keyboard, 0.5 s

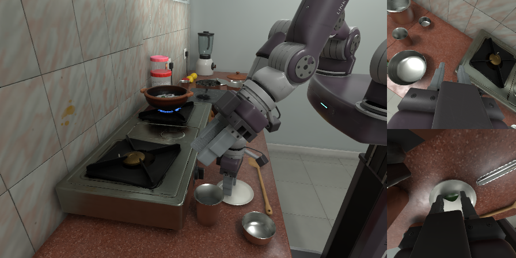R 125 488 580, 0 100 0, 40 0 92, 43. L 21 231 372, -68 71 -18, -26 -1 97, 34. Base. Camera 511, 1 44 90, 100 -2 0

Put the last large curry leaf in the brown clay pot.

R> d1 r32 x1
